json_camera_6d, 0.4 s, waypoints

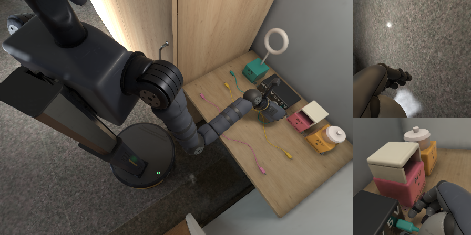R 494 -41 846, 55 -12 83, 62 71 -32, 13, tips 15 27 125, 15 67 126, 7 44 70, -10 41 64, -21 39 58. L -472 -84 1140, -37 78 50, 43 62 -65, 96, tips 15 12 123, 21 -106 124, 4 -106 125, -13 -107 122, -28 -104 102. Base. Camera 1648, 0 -40 -92
{"right": {"position": [0.494, -0.041, 0.846], "rotation": [0.554, -0.689, -0.466, 0.624, 0.715, -0.315], "gripper": 0.013, "thumb": [0.015, 0.027, 0.125], "index": [0.015, 0.067, 0.126], "middle": [0.007, 0.044, 0.070], "ring": [-0.010, 0.041, 0.064], "little": [-0.021, 0.039, 0.058]}, "left": {"position": [-0.472, -0.084, 1.140], "rotation": [0.822, 0.027, 0.568, 0.431, 0.622, -0.654], "gripper": 0.096, "thumb": [0.015, 0.012, 0.123], "index": [0.021, -0.106, 0.124], "middle": [0.004, -0.106, 0.125], "ring": [-0.013, -0.107, 0.122], "little": [-0.028, -0.104, 0.102]}, "base": [0.000, 0.000, 0.000]}

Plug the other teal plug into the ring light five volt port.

{"right": {"position": [0.456, -0.065, 0.831], "rotation": [0.516, -0.779, -0.357, 0.779, 0.600, -0.184], "gripper": 0.014, "thumb": [0.016, 0.026, 0.124], "index": [0.015, 0.067, 0.126], "middle": [0.007, 0.044, 0.072], "ring": [-0.010, 0.040, 0.066], "little": [-0.021, 0.040, 0.058]}, "left": {"position": [-0.472, -0.083, 1.140], "rotation": [0.823, 0.027, 0.568, 0.431, 0.622, -0.654], "gripper": 0.096, "thumb": [0.015, 0.012, 0.123], "index": [0.021, -0.106, 0.124], "middle": [0.004, -0.106, 0.125], "ring": [-0.013, -0.107, 0.122], "little": [-0.028, -0.104, 0.102]}, "base": [0.000, 0.000, 0.001]}
